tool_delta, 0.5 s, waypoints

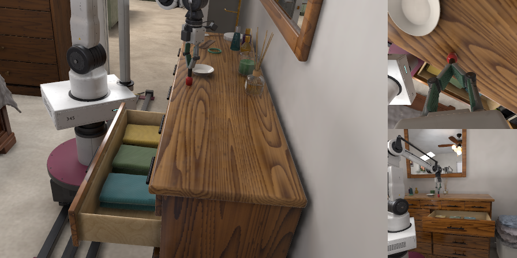R 27 484 1282, 0 100 0, 68 0 -74, 0. Camera 841, 4 52 86, 100 -8 0

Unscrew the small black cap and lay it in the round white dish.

R500500495500500493525
